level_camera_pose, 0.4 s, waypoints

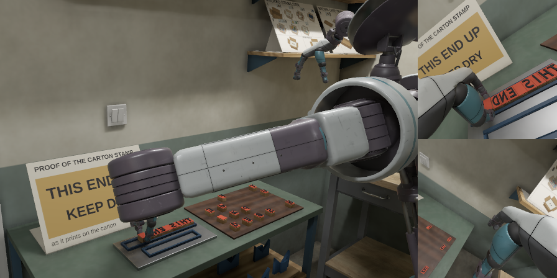R 443 132 1559, 0 100 0, -66 0 75, 119, tips 21 -14 152, 30 130 154, 6 130 155. L -197 639 1092, 0 100 -1, 69 0 -73, 15, tips 22 -33 153, 24 -82 155, 9 -55 79. Base. Camera 1500, 1 26 96, 100 -4 0
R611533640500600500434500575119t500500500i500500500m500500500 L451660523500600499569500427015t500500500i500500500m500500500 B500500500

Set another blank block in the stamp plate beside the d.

L451660523500600499569500427000t502490498i501510498
